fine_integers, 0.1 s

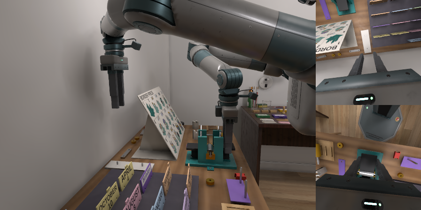R 333 22 65, 2 -9 -100, -19 98 -9, 57. L 691 203 248, 0 0 -100, -19 98 0, 37. Camera 281 793 363, 39 -90 -17, -92 -39 -3
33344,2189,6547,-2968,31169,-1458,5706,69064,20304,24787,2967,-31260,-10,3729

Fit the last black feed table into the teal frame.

33305,2245,5977,-2973,31161,-1460,4709,69058,20300,24796,2968,-31261,-34,3728
